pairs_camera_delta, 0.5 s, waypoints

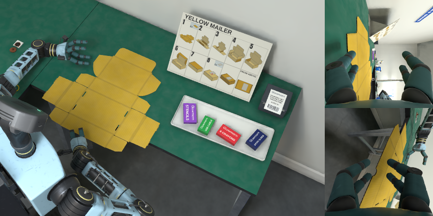R -364 125 1853, -23 -37 90, -12 -91 -41, 35, tips 19 -26 131, 19 26 131, -19 26 131, -19 -25 131. L -360 -259 2014, 100 9 -2, 3 -50 -87, 100, tips 19 58 131, 19 -58 131, -19 -58 131, -19 58 131. Base. Camera 1692, 4 -51 -86

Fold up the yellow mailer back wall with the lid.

R: position x=+4 y=-39 z=+3 rotation rx=+0.8 ry=+0.9 rz=+1.7 grip=-1 thumb thumb_x=+0 thumb_y=+0 thumb_z=+0 index index_x=+0 index_y=+0 index_z=+0 middle middle_x=+0 middle_y=+0 middle_z=+0 ring ring_x=+0 ring_y=-1 ring_z=+0 | L: position x=+0 y=+1 z=+2 rotation rx=+0.0 ry=-0.2 rz=+0.1 grip=+1 thumb thumb_x=+0 thumb_y=+0 thumb_z=+1 index index_x=+0 index_y=-1 index_z=+1 middle middle_x=+0 middle_y=-1 middle_z=+0 ring ring_x=+0 ring_y=+0 ring_z=+0 | base forward=+0 left=+0 turn_left=+0.0
